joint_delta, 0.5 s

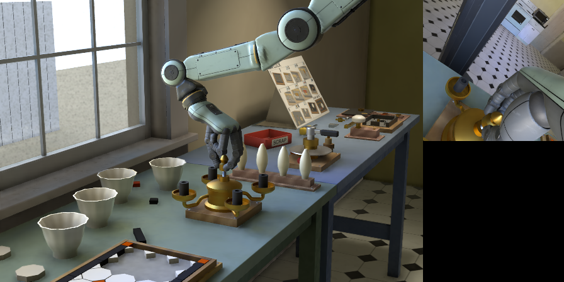R joints 25 42 34 11 -114 -165, 531 -189 939, -2 4 -100, -78 63 4, 15, tips 19 40 148, 31 73 149, 8 73 149, -14 52 67. Torso joints 844. Base. Camera 712 1388 1377, -9 -97 -23, -100 10 0

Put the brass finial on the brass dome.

R528489502565534600485t501524491i497486495m500487494r500499501 B500500500
